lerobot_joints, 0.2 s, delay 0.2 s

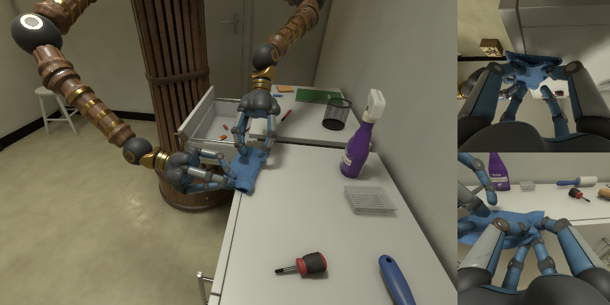R joints 58 67 -128 75 59 30 144, 825 -264 798, 77 61 -18, 34 -64 -69, 1, tips 0 -21 177, 20 -7 179, 2 0 179, -10 -1 181. L joints 18 74 -107 85 51 -40 -6, 780 -147 836, 42 -45 -79, 13 89 -43, 50, tips 0 34 179, 35 0 179, 0 -35 179, -35 0 179. Torso joints 353. Camera 1188 -504 1223, -67 45 -59, 56 83 -1
{"right_j1.pos": 57.6, "right_j2.pos": 66.6, "right_j3.pos": -127.7, "right_j4.pos": 74.6, "right_j5.pos": 59.5, "right_j6.pos": 30.4, "right_j7.pos": 144.3, "right_grip.pos": 1, "right_thumb_x.pos": 0.0, "right_thumb_y.pos": -21.2, "right_thumb_z.pos": 176.6, "right_index_x.pos": 20.4, "right_index_y.pos": -6.8, "right_index_z.pos": 178.5, "right_middle_x.pos": 2.4, "right_middle_y.pos": -0.2, "right_middle_z.pos": 178.9, "right_ring_x.pos": -9.7, "right_ring_y.pos": -0.8, "right_ring_z.pos": 181.0, "left_j1.pos": 18.5, "left_j2.pos": 74.2, "left_j3.pos": -106.9, "left_j4.pos": 85.4, "left_j5.pos": 50.8, "left_j6.pos": -39.7, "left_j7.pos": -6.0, "left_grip.pos": 26, "left_thumb_x.pos": 0.0, "left_thumb_y.pos": 34.5, "left_thumb_z.pos": 178.7, "left_index_x.pos": 34.8, "left_index_y.pos": -0.1, "left_index_z.pos": 179.0, "left_middle_x.pos": -0.1, "left_middle_y.pos": -34.9, "left_middle_z.pos": 178.8, "left_ring_x.pos": -34.9, "left_ring_y.pos": 0.2, "left_ring_z.pos": 179.0, "t1.pos": 352.8}

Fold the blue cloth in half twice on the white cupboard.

{"right_j1.pos": 57.5, "right_j2.pos": 66.4, "right_j3.pos": -127.1, "right_j4.pos": 74.7, "right_j5.pos": 59.7, "right_j6.pos": 30.1, "right_j7.pos": 144.0, "right_grip.pos": 0, "right_thumb_x.pos": 0.0, "right_thumb_y.pos": 5.7, "right_thumb_z.pos": 159.6, "right_index_x.pos": -24.8, "right_index_y.pos": 0.1, "right_index_z.pos": 144.4, "right_middle_x.pos": -0.5, "right_middle_y.pos": -45.1, "right_middle_z.pos": 140.9, "right_ring_x.pos": 37.5, "right_ring_y.pos": -0.4, "right_ring_z.pos": 139.0, "left_j1.pos": 18.4, "left_j2.pos": 73.8, "left_j3.pos": -107.0, "left_j4.pos": 85.1, "left_j5.pos": 51.0, "left_j6.pos": -39.2, "left_j7.pos": -6.2, "left_grip.pos": 28, "left_thumb_x.pos": 0.0, "left_thumb_y.pos": 39.5, "left_thumb_z.pos": 180.2, "left_index_x.pos": 36.6, "left_index_y.pos": 1.8, "left_index_z.pos": 179.0, "left_middle_x.pos": -0.1, "left_middle_y.pos": -35.0, "left_middle_z.pos": 178.8, "left_ring_x.pos": -35.0, "left_ring_y.pos": 0.2, "left_ring_z.pos": 178.9, "t1.pos": 352.6}
